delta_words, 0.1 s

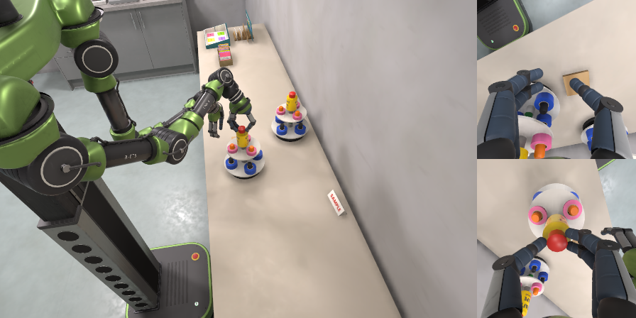R -45 794 916, -1 100 -1, -95 -1 30, 28, tips 0 -24 144, 12 22 146, -12 22 146. L -167 912 1040, 0 100 0, 36 0 93, 41, tips 0 30 146, 12 -29 147, -12 -28 146. Base. Camera 1044, -5 73 68, 100 7 0

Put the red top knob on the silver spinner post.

R right 1 ccw 34 close 1t500501500i500499500m500499500 L right 0 close 1t500500499i500500500m500500500 B500500500
